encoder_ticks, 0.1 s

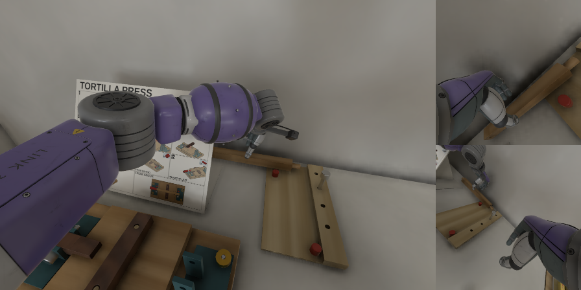R joints 104 87 -62 128 82 -69 28, 439 -299 183, 0 0 -100, 97 26 0, 17, tips 15 24 125, 15 69 126, 6 43 74, -10 40 66. L joints 115 10 -98 60 53 -68 54, 693 51 58, 1 25 -97, -100 4 0, 44, tips 15 -17 124, 24 -77 125, 6 -75 125, -10 -40 66. Torso joints 408. Base. Camera 178 22 444, 78 20 -59, 25 -97 0
3233,3042,1348,3501,2981,1266,2363,17,15,24,125,15,69,126,6,43,74,-10,40,66,3359,2165,935,2732,2652,1272,2658,44,15,-17,124,24,-77,125,6,-75,125,-10,-40,66,408,0,0,2048

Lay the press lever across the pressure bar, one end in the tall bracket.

3232,3039,1347,3498,2980,1265,2363,17,15,24,125,15,70,126,7,44,73,-10,40,66,3339,2150,931,2701,2641,1289,2652,46,15,-16,124,24,-77,125,7,-78,125,-10,-40,66,408,0,0,2048
